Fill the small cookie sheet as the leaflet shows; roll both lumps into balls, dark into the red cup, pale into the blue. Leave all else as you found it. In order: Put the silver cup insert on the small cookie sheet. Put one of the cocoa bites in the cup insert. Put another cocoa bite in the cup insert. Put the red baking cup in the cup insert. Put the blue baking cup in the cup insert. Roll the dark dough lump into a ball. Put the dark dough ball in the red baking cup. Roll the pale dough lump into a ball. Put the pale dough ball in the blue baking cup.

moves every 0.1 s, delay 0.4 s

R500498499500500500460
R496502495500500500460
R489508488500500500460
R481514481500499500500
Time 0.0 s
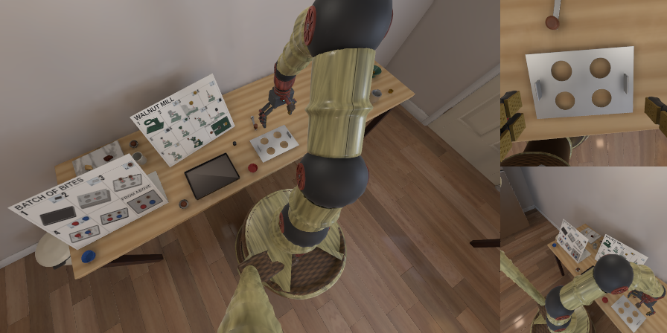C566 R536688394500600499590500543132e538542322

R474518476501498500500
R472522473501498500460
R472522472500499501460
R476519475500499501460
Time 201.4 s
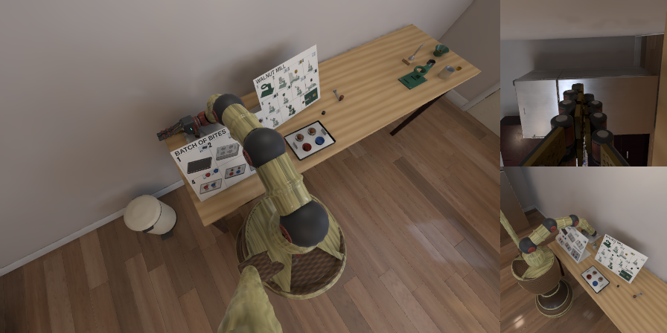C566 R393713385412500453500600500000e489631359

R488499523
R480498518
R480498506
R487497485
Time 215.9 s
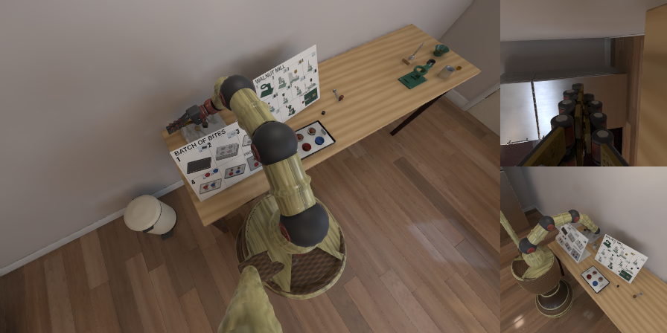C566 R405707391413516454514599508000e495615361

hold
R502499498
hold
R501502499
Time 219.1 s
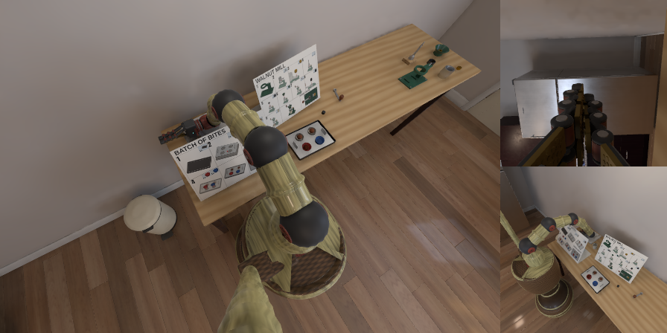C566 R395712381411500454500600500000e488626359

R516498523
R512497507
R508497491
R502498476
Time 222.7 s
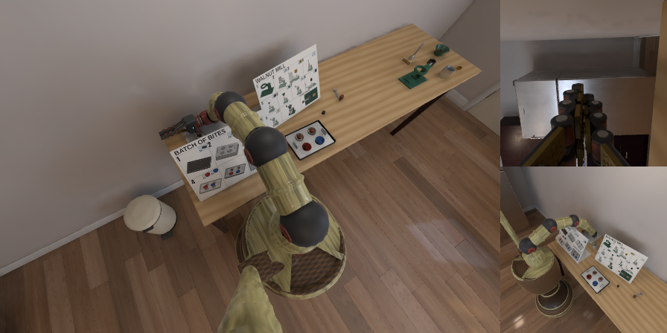C566 R395712387411501454500600500000e489629360

R513498512
R509498496
R503497480
R498498468
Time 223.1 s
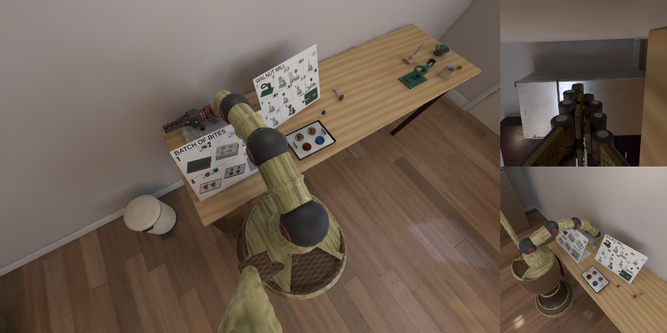C566 R400712398411500453500600500000e493635363

R492498461
R488498460
R487498466
R487498476
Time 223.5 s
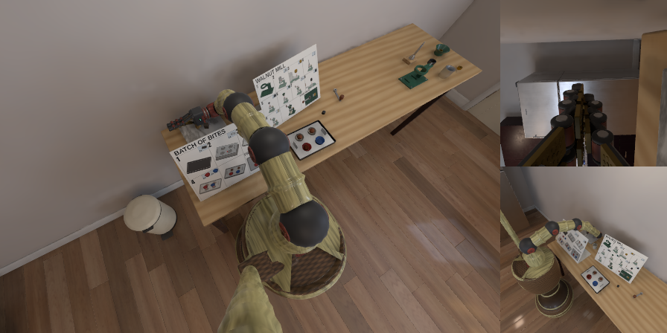C566 R403712397411500454500600500000e495634364

R491498494
R495497510
R502497525
R508499535
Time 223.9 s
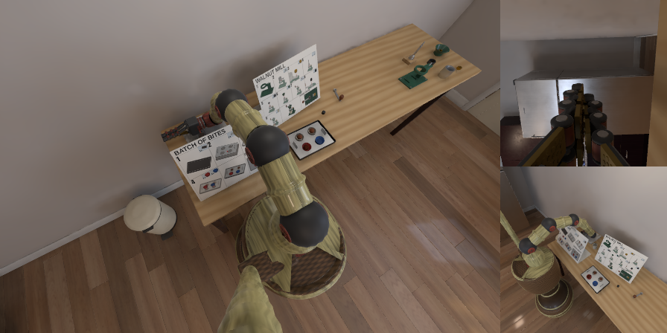C566 R398712382411500454500600500000e490626359

R513498540
R516498537
R516497527
R514498515
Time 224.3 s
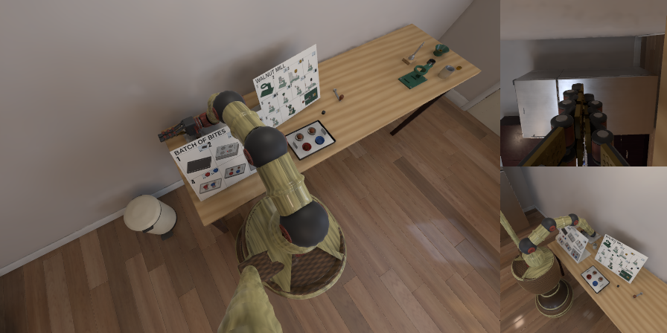C566 R395712383411500454500600500000e489628359

R509497497
R505497483
R499497469
R493498461
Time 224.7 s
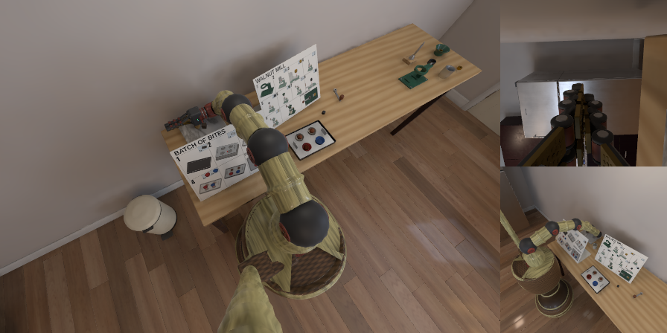C566 R401712400412500453500600500000e495636364

R488498460
R486499465
R487498476
R490498490
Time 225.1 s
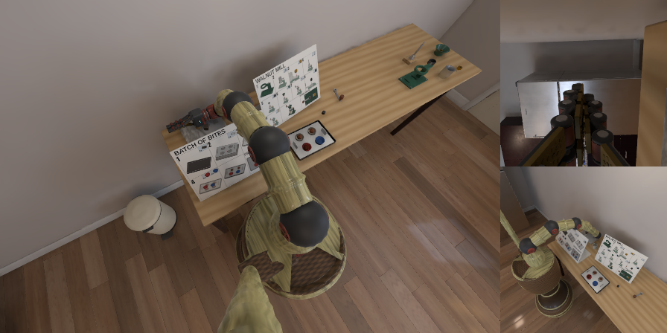C566 R403711394411500454500600500000e494631363

R495497508
R501498522
R507498534
R512498539
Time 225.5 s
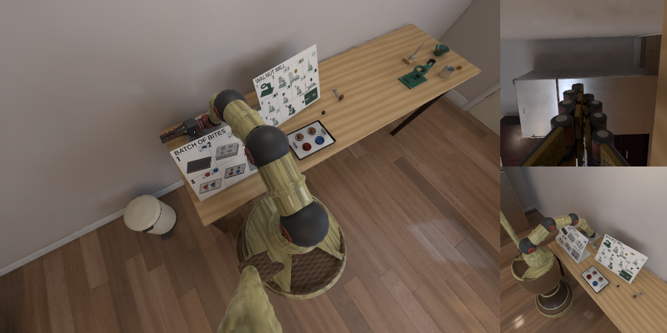C566 R397712381411500454500600500000e489625358

R515498537
R516497530
R514497516
R511497501
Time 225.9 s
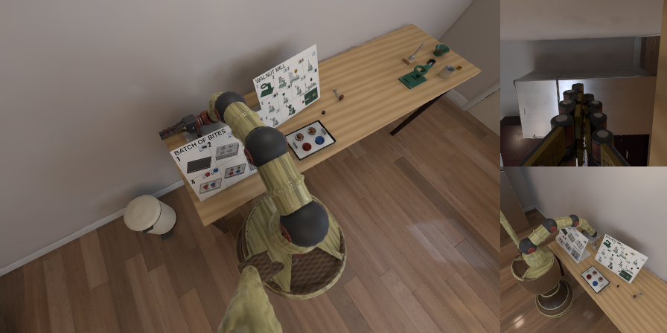C566 R396712389411500454500600500000e490630360

R506498484
R500498471
R493498462
R489498459
